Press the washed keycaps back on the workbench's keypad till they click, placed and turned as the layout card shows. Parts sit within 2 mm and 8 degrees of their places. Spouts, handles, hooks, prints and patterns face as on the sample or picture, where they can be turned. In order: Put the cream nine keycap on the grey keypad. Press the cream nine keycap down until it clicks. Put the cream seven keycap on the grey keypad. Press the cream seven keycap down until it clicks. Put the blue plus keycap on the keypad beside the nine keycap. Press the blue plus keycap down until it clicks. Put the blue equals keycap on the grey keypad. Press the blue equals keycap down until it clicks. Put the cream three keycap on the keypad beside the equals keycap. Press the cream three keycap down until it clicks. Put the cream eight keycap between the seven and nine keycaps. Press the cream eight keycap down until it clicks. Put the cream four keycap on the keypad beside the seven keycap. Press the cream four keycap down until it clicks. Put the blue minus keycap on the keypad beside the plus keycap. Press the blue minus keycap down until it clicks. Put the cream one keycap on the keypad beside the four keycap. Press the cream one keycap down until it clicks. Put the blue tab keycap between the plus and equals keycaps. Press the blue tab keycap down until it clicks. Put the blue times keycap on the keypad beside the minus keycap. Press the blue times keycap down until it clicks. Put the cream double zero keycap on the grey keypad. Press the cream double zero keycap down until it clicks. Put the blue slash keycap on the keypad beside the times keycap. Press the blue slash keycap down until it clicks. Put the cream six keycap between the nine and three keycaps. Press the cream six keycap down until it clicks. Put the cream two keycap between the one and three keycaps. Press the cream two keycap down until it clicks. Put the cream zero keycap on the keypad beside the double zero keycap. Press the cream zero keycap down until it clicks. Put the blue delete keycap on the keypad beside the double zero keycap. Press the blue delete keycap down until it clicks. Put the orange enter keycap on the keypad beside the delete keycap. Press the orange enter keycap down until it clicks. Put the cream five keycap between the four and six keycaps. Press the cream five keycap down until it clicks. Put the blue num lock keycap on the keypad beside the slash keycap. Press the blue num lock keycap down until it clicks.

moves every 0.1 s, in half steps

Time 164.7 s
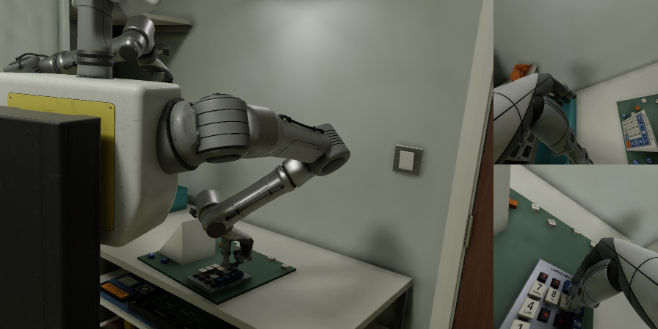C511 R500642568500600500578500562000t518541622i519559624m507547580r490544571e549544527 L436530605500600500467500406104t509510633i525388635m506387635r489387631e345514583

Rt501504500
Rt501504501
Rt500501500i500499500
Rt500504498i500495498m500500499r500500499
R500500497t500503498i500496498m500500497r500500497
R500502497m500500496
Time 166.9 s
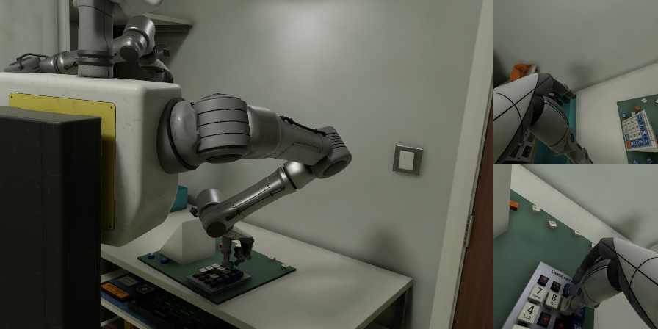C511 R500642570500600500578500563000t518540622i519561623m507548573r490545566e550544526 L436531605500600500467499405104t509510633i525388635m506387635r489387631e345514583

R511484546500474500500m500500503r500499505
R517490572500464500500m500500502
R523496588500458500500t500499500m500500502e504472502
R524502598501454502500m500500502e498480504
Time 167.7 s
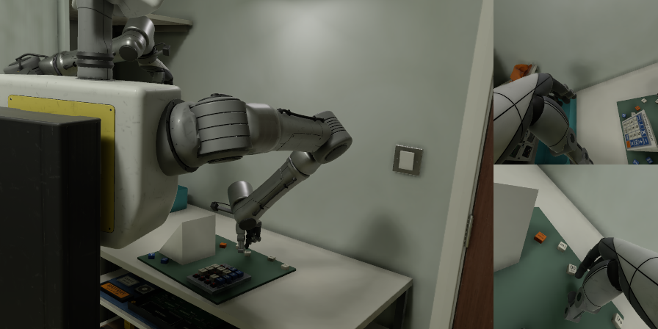C511 R508642603500600499531501595014t516530622i518572623m507548579r490543572e549536528 L436530605500600500467500405104t509510633i525388635m506387635r489387631e345514583

R515522561503468500500e481522509
R510522539503478503500e482520507
R504520520501486502500e487524503
R502514506e493520501
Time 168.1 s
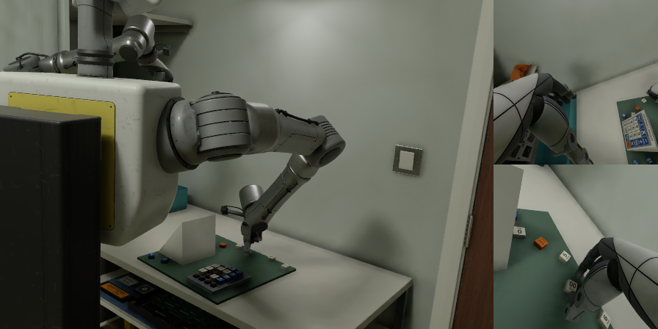C511 R510647613500600499514501599014t516530622i518572623m507547580r490543572e546540530 L436530605500600500467500406104t509510633i525388635m506387635r489387631e345514583

Re496512501
hold
hold
R500502497t500501500i500499500
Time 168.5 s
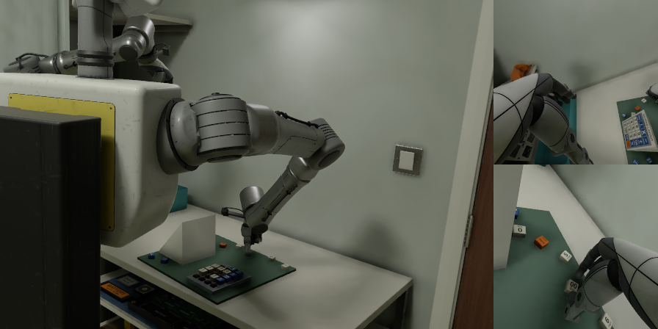C511 R511647613500600499513500599014t516530622i518572623m507547580r490543572e546541530 L436530605500600500467500405104t509510633i525388635m506387635r489387631e345514583

R500506497t501504500i501496500
hold
Rt501504500i501495500
Rt501504500i500496500
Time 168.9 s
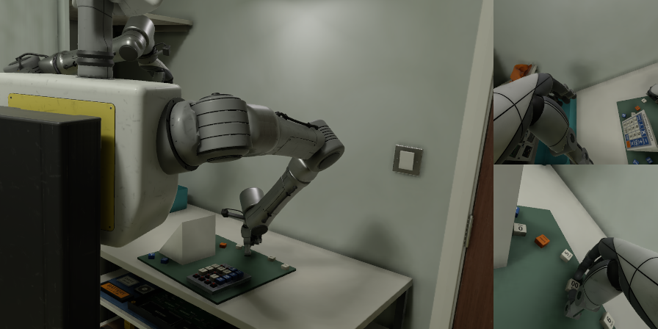C511 R511648613500600499513500599008t517534622i519568623m507547580r490543572e546542530 L436530605500600500467500406104t509510633i525388635m506387635r489387631e345514583

Rt501504500i500496500
Rt501504500i500496500
Rt500501500i500499500
Rt500503499i500496498m500500498r500500498
Rt500504498m500500496r500500497
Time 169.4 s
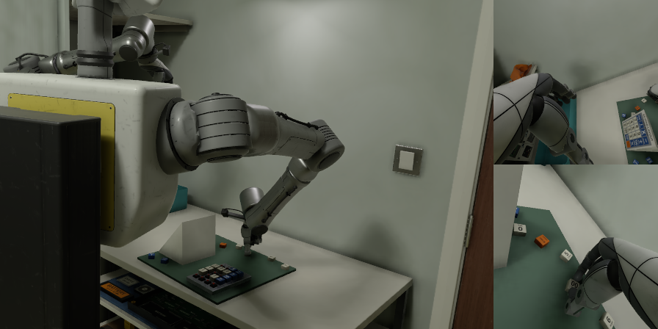C511 R511648613500600500513500599004t517536622i518566624m507547580r490543572e546542530 L436530605500600500467500406104t509510633i525388635m506387635r489387631e345514583

R496492493t500505498i501494498r500500497
R493484485500504500500i501495498m500500497r500500497
R485476471501510502500m500500497r500500497
R478472456500516500500m500500497r500500497e507482499
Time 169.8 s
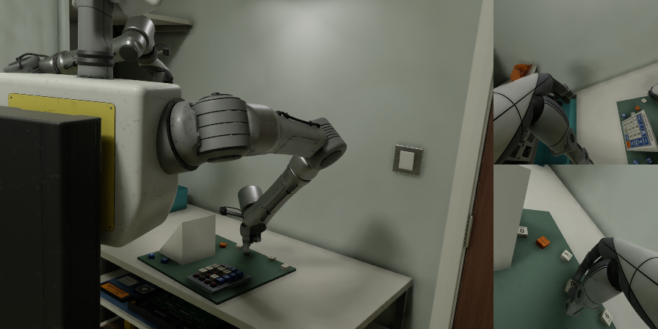C511 R509646611500600500516500599004t517536622i519565624m507547575r490544567e547540529 L436530605500600500467500406104t509510633i525388635m506387635r489387631e345514583

R468472438500522500500m500500497r500500497e507480496
R459472425500526500500e503484500
R451476413500530500500m500501497r500501497e500496500
R450480408499530498500e494502505
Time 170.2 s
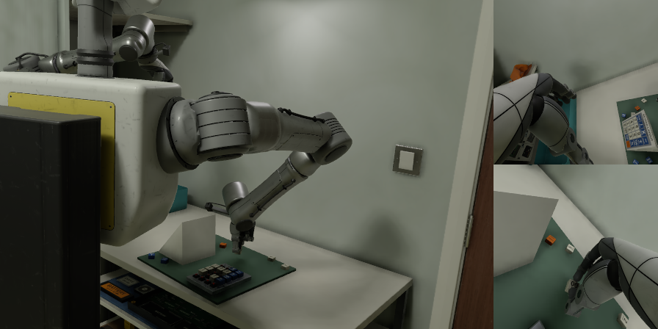C511 R501641597499600501533499594004t517536622i519565624m507547571r490544564e549537528 L436530605500600500467500406104t509510633i525388635m506387635r489387631e345514582

R447480405499532498500e487510509
R447484405497532500500r499502499e484512512
R446488404497532500500e476520515
R446492404499532498500e472530516
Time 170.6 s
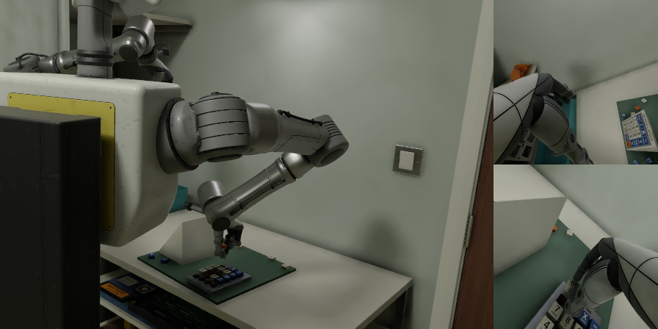C511 R490637578499600501554500584005t517536622i519565624m507548570r489546562e547539529 L436530605500600500467500406104t509510633i525388635m506387635r489387631e345514583

R449496407499532498500e466540516
R452502414499530498500e465546514
R460506426499524498500e465546512
R468510438497520500500e470542508
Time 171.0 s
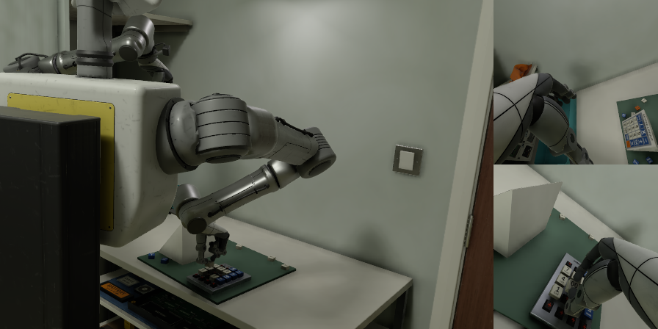C511 R481637561500600501569499572005t517536622i519565624m507548570r489546562e541548532 L436530605500600500467500406104t509510633i525388635m506387635r489387631e345514583

R477512459497514500500
R486516472499508498500
hold
R498504494500502500500
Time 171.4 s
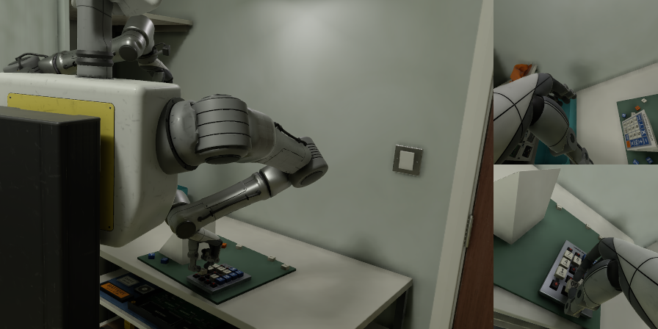C511 R477640555500600500574500567005t517536622i519565624m507548570r489546562e537553532 L436530605500600500467500406104t509510633i525388635m506387635r489387631e345514583

hold
hold
R500506497
R502512496
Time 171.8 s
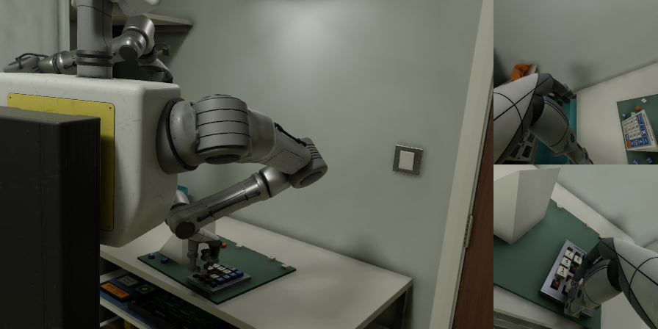C511 R477640555500600500575500566005t517536622i519565624m507548570r489546562e537554532 L436530605500600500467500406104t509510633i525388635m506387635r489387631e345514583

R502514496
R502512499
R502510499
R502508499t500504499i500496499
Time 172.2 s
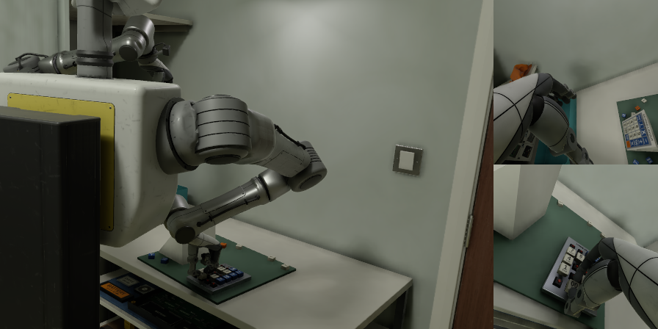C511 R477643555500600500575500567005t517536622i519565624m507548570r489546562e537556532 L436530605500600500467500406104t509510633i525388635m506387635r489387631e345514583

Rt500501500i500499500
Rt500499500i500501500
hold
Rt500498500i500502500
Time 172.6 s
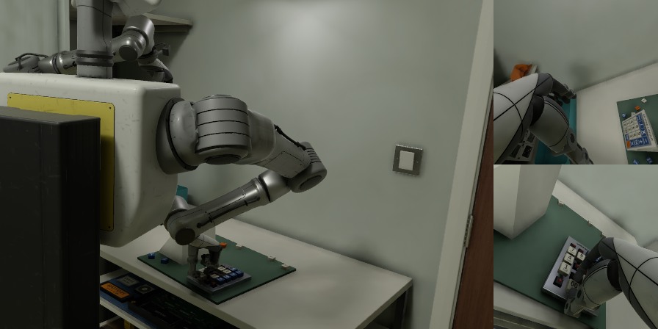C511 R477644555500600500575500567006t517535622i519566624m507548570r489546562e537556532 L436530605500600500467500406104t509510633i525388635m506387635r489387631e345514583

R500498497i500502500
Rt500498500i500503500m500500502r500499502
Rm500499506r500498505
Rm500500507r501498507
Rt500499500m500500506
